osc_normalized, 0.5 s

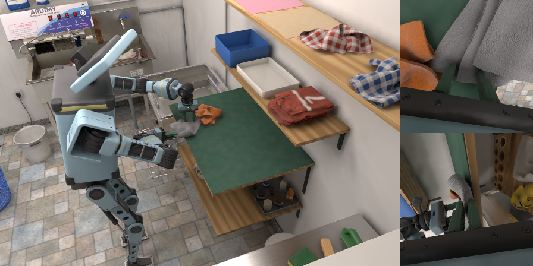R 387 64 910, 96 20 -20, -19 -5 -98, 8. L 506 174 907, 3 -1 -100, -99 12 -3, 41. Base. Camera 157 -1357 2092, 20 75 -64, 95 -30 -5

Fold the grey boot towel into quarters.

[0.000, 0.000, 0.000, 0.000, 0.000, 0.000, 0.88, -0.033, 0.001, -0.002, 0.007, -0.008, 0.000, 0.43, 0.000, 0.000, 0.000]
